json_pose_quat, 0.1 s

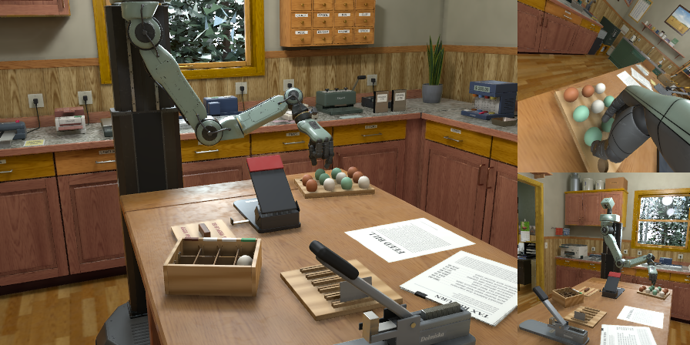R 280 579 83, 2 1 -100, 95 31 2, 26, tips 19 25 149, 20 87 150, 8 53 90, -13 49 80. Base. Camera 1932 -252 574, -91 32 -27, 34 94 -2
{"arm": {"position": [0.280, 0.579, 0.083], "rotation": [0.006, 0.587, 0.809, 0.009], "gripper": 0.026, "thumb": [0.019, 0.025, 0.149], "index": [0.020, 0.087, 0.150], "middle": [0.008, 0.053, 0.090], "ring": [-0.013, 0.049, 0.080]}, "base": [0.000, 0.000, 0.000]}

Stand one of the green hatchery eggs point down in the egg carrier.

{"arm": {"position": [0.280, 0.579, 0.065], "rotation": [0.006, 0.587, 0.809, 0.008], "thumb": [0.019, 0.024, 0.149], "ring": [-0.013, 0.048, 0.079]}}
